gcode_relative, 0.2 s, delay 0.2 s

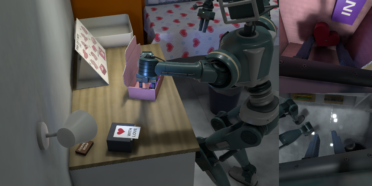R 424 -291 180, 2 33 -94, 91 -40 -12, 30. L 446 257 19, -11 22 -97, -91 -41 2, 57. Base. Camera -471 1342 1102, 53 -59 -60, -77 -63 -7

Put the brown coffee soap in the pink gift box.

T2 G91 G1 X-12.5 Y9.4 Z41.2 A-1.1 B-1.1 C2.7 S96.7
